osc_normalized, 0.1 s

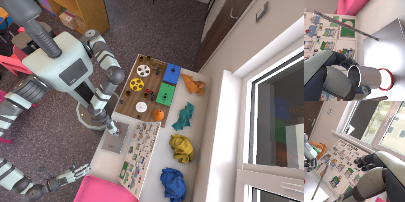R 472 -352 974, 2 67 -74, 66 55 51, 81, tips 13 -10 103, 18 89 104, 3 90 105, -11 90 102. L 454 -95 837, 11 22 -97, -89 46 1, 39, tips 13 -13 105, 20 -65 105, 5 -64 105, -9 -36 47. Base. Camera 672 -111 1829, -14 33 -93, 79 60 10

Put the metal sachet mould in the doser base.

[0.000, 0.000, 0.000, 0.000, 0.000, 0.000, -1.00, 0.000, 0.000, 0.000, 0.000, 0.000, 0.000, 0.000, 0.000, 0.000, 0.000, 0.000, 0.000, 0.002, -0.001, -0.053, 0.000, 0.000, 0.000, 0.40, 0.000, 0.000, 0.000, 0.000, 0.000, 0.000, 0.000, 0.000, 0.000, 0.000, 0.000, 0.000, 0.000, 0.000, 0.000]
